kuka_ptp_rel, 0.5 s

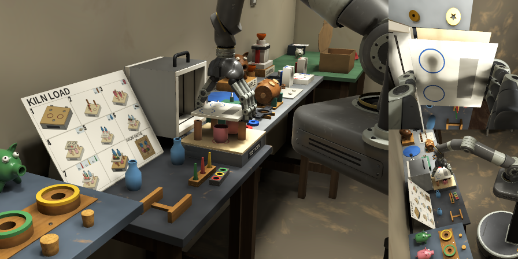R joints -20 54 -36 84 19 64 102, 690 -39 139, -1 0 -100, -83 -55 0, 152, tips 0 -96 174, 30 84 177, 0 84 177, -30 85 177. Torso joints 832. Base. Camera -431 701 534, 83 -46 -32, -49 -87 0

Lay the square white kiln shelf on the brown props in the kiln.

PTP_REL {A1 0.27, A2 0.54, A3 0.27, A4 -0.09, A5 0.45, A6 -0.52, A7 -0.07}
GRIP(142.7)
